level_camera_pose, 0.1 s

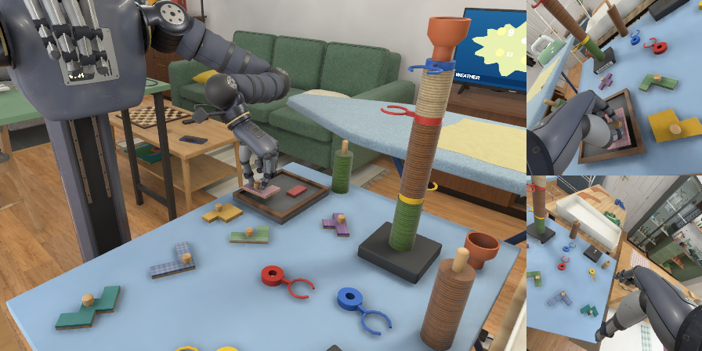R -241 92 518, 0 100 0, 63 0 -77, 96, tips 15 -12 123, 21 106 124, 4 106 125, -13 107 122, -28 104 102. L -9 407 757, 0 100 0, -86 0 50, 5, tips 15 -32 125, 16 -60 125, 6 -44 72, -10 -40 64, -22 -39 58. Base. Camera 462, 0 46 89, 100 -1 0
R440523379500600500563500423096t500500500i500500500m500500500r500500500l500500500 L498602439500600500414500550005t500500500i500500500m500500500r500500500l500500500 B500500500

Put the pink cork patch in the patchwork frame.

L497603439500600500414500550003t500499499i500501500m500500501
